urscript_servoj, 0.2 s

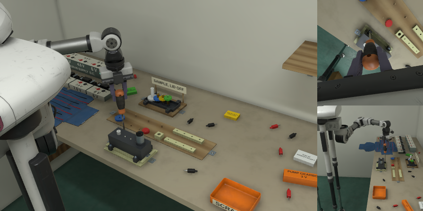R joints -64 102 81 116 75 93 81, 665 32 206, -1 -1 -100, 71 -70 0, 31. Torso joints 642. Camera -229 -677 892, 72 44 -55, 49 -87 -6
servoj([-1.1194, 1.7746, 1.4076, 2.0266, 1.3062, 1.6225, 1.4185])
rq_move(183)
set_torso([0.642])

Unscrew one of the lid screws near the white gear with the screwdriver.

servoj([-1.1166, 1.8189, 1.4433, 2.0148, 1.2768, 1.5732, 0.8875])
rq_move(205)
set_torso([0.641])
